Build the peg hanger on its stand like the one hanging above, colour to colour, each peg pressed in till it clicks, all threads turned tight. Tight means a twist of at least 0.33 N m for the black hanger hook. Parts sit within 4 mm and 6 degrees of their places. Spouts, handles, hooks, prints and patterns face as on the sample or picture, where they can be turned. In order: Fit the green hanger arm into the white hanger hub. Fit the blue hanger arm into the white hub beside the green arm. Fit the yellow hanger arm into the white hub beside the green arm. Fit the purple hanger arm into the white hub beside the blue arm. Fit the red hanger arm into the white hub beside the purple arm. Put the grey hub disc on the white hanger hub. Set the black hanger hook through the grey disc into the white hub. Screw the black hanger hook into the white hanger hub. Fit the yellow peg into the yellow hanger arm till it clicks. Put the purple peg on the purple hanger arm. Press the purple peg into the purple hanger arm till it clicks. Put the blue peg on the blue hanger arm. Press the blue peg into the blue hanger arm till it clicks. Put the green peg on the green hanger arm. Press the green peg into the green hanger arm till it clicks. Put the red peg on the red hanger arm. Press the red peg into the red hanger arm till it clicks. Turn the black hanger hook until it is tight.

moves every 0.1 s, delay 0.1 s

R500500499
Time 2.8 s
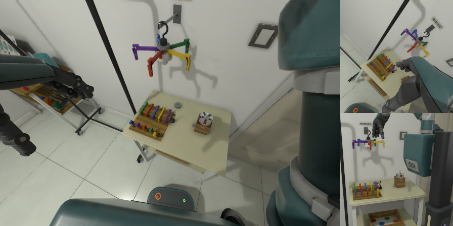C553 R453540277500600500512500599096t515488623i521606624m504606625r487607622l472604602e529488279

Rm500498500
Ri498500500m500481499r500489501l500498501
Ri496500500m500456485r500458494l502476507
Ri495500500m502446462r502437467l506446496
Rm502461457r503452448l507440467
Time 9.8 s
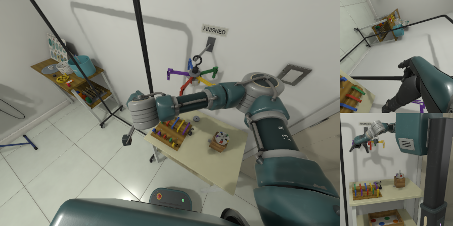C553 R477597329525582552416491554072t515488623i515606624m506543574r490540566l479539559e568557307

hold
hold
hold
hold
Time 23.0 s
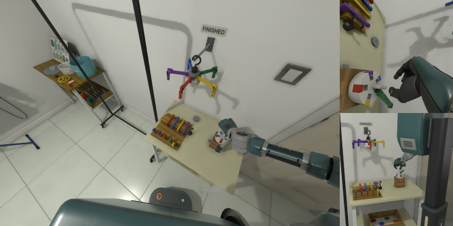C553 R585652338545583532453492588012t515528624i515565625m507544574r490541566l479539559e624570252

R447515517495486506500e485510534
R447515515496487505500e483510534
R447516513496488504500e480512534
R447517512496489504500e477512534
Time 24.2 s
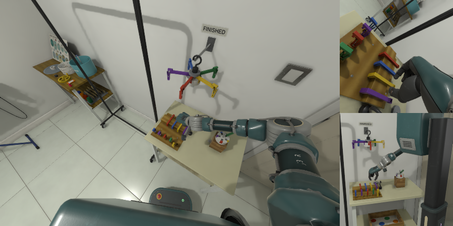C553 R521671356517594530420495560012t515528624i515565625m507544574r490541566l479539559e589583292

R470518510498495501500
R485515504
R495508501
hold
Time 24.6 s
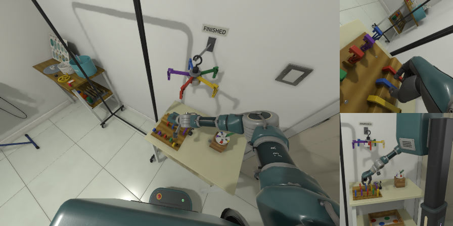C553 R511678360514595528417496555012t515528624i515566625m507544574r490541566l479539559e581586296

hold
R499500499
hold
R499503499
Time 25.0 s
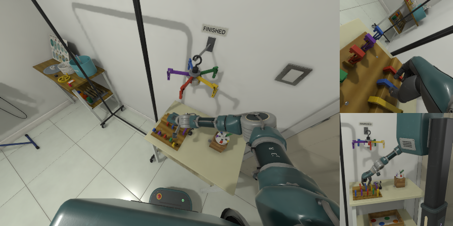C553 R510678360514595528417496556012t515528624i515566625m507544574r490541566l479539559e580586296

R499508499500499500500
R499512498
R499512498
R498509499t500505500i500496500
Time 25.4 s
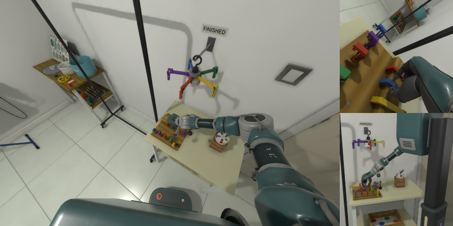C553 R511682360514595528416496555012t515528624i515566625m507544574r490541566l479539559e579589295

hold
R499502499t500505500i500495500
Rt500504500i500495500
Rt500504500i500495500
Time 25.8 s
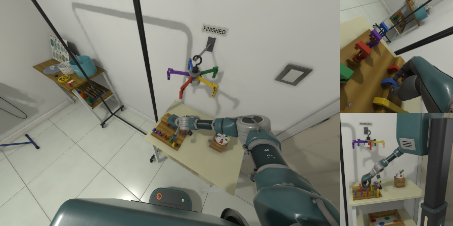C553 R510684360514595528416496555003t515534624i516560625m507544574r490541566l479539559e578590295

Rt500504500i501495500
Rt500502499i500497499
Rt501506497i501493497m500500498r500500499l500500499
Rt501511496i502489496m500500497r500500497l500500497
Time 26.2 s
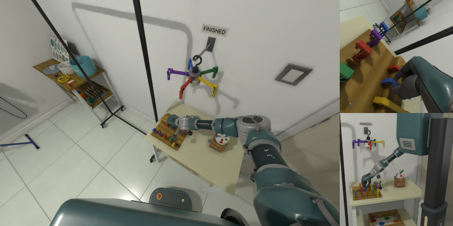C553 R510684360514595528416496555001t515535624i516558625m507544574r490541565l479539559e578590295

R499498499t501513496i502488496m500500497
R499493499i502489496m500500497r500500497l501500497
R500486499m500500497r500500497
R502482499m500500497l501501498
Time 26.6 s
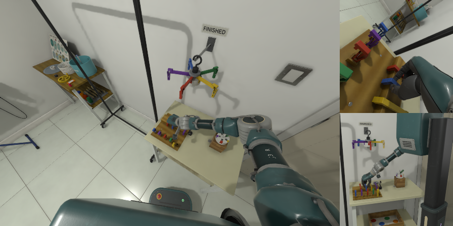C553 R511681360514595528416496555000t515536624i516557625m507544570r490541561l479539556e579588295

R507480498500499500500m500500497r500500497l500500498e510481504
R521477495500495500500e520472501
R534473492501492500500m500500497r500501497l500500498e529463498
R544474489501490500500
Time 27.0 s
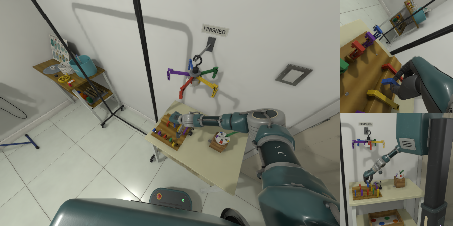C553 R518672359512595529413496550000t515536624i516557625m507544566r490541558l479540553e588578295

R546477486500490500500t502511496m500500497l500501498
R546479485500490500500r499501499
R546480484500489499500
R546481483500489499500
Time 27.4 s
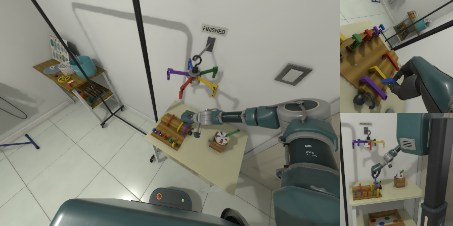C553 R537664353508594532407495537000t515536624i516557625m507544564r490542557l478541551e599562291

R547481483501489499500m500501499r500501499l500501499
R547483481501490500500
R547483481501489500500e520476479
R546484481500489500500e523484473
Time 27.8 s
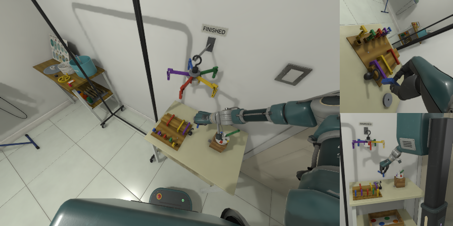C553 R556656347503594535403495523000t515536624i516557625m507545563r490543556l478542551e608549283

R546484481500489499500e524492470
R547486480500489499500e524497467
R547487481500489500500e522502467
R546493482500489500500e519508469
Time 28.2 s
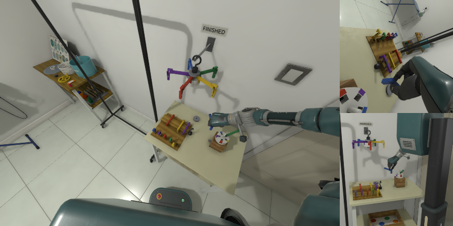C553 R575651339498594535400495507000t515536624i516557625m507545563r490543556l478542551e617547270

R542498485501489500500e515514474
R529505489501492500500e508515486
R514508494500496500500e504513495
R503506498e501509500
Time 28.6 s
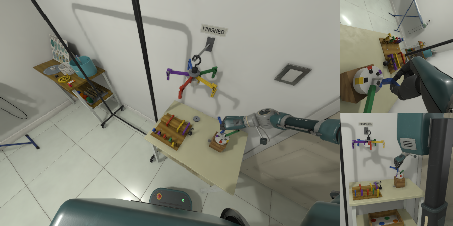C553 R587652335494593536400495496000t515536624i516557625m507545563r490543556l478542551e621552263

R500502499500499499500
R499500499
hold
hold
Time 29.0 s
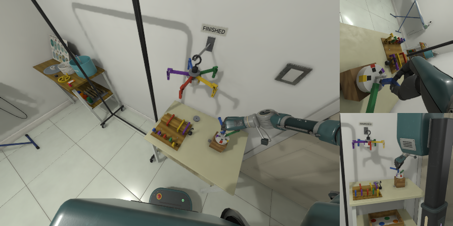C553 R588652335494593536400496495000t515536624i516557625m507545563r490543556l478542551e621553263

hold
hold
R498499500
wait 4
R498501499500500501500
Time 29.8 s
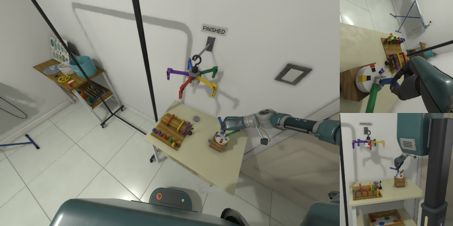C553 R587652335494593536400496495000t515536624i516557625m507545563r490543556l478542551e621553263

R498503499500500502500
R498503499
R499502499e502513494
R498501499e503514493
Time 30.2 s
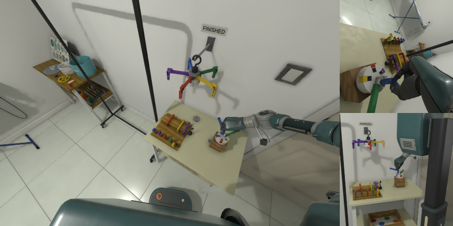C553 R587654335492593535400494495000t515536624i516557625m507545563r490543556l478542551e622555263

R500503498
R499503499
R498505500
R498505500
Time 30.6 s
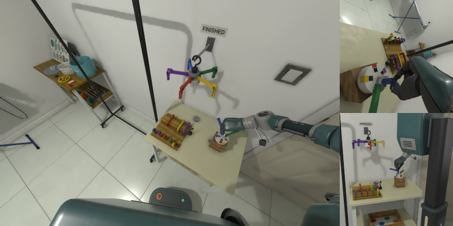C553 R587656335492593535400494495000t515536624i516557625m507545563r490543556l478542551e622558262

R499505499e500509498
R499505498
R499506498
R499505499
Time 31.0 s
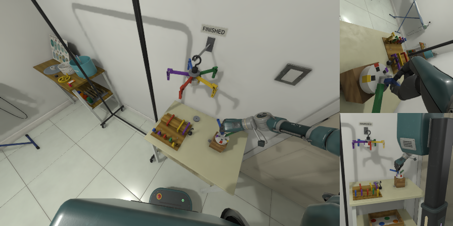C553 R587658335492593535400494495000t515536624i516557625m507545563r490543556l478542551e622561262

R499505500
R499505499
R499505499t501509498i501491497e499509500
R499503499t500503499i500497499
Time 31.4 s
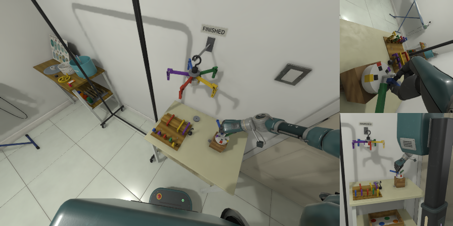C553 R587661335492593535400494495001t515536624i516557625m507545563r490543556l478542551e621563262

R499502499t500499500i500501500
Ri500501500
R498501499t501498500i500501500
R499499499t501497500i500502500
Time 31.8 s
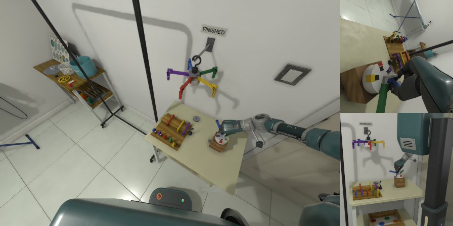C553 R587661335492593536400494495003t514534624i516559625m507545563r490543556l478542551e621564262

Rt501497500i500503500
Rt502497500i500502500
hold
Rt502497501
hold
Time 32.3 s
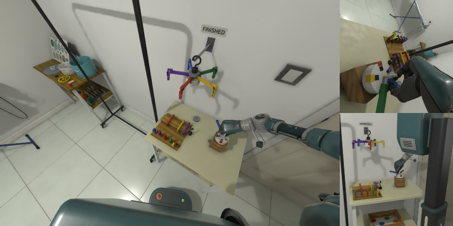C553 R587661335492593535400494495007t515531624i516561625m507545563r490543556l478542551e621563262

Rt501499501i500499500
R499500499
R499497499t501496501i500504500m500500502r500498502l500499501
R498490499t501494501i499504500m500499506r500498506l501498505
R495485500501501500500t500495500i499504500m500499504r500500505l501499504
R489485502t499499500m499499506r500500503l501499506
